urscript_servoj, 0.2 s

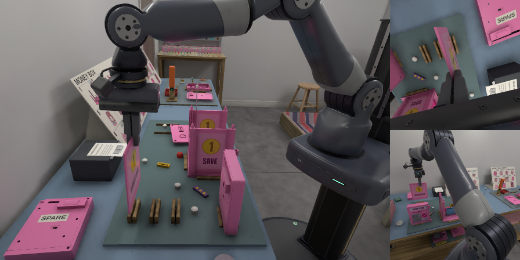R joints 13 55 41 0 82 -72, 664 -137 200, 2 -1 -100, 86 -51 2, 2. Torso joints 506. Base. Camera 797 305 443, -49 -75 -44, -84 53 4
servoj([0.2217, 0.9674, 0.7180, -0.0072, 1.4336, -1.2533])
rq_move(251)
set_torso([0.506])
set_base([0.000, 0.000, 0.0000])

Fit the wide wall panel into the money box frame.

servoj([0.2514, 0.8750, 0.7531, -0.0062, 1.4926, -1.2837])
rq_move(255)
set_base([0.000, 0.000, -0.0001])
